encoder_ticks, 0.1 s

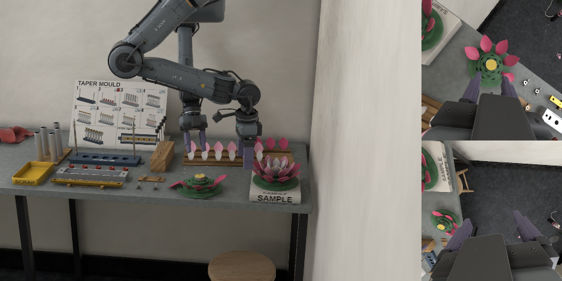R joints -52 -2 2 130 -1 -78 -1, 140 -250 242, 0 0 -100, 0 -100 0, 94. L joints -7 50 -88 106 9 -27 3, 23 101 141, 7 -48 -87, -98 -21 3, 46. Torso joints 747. Base. Camera -158 -1797 898, 11 93 -36, 99 -12 1
1458,2030,2066,3528,2032,1159,2038,94,1966,2613,1048,3258,2154,1741,2084,46,747,0,0,2048

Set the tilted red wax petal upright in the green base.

1458,2031,2066,3528,2032,1159,2039,94,1942,2611,977,3225,2299,1810,1808,46,747,0,0,2048
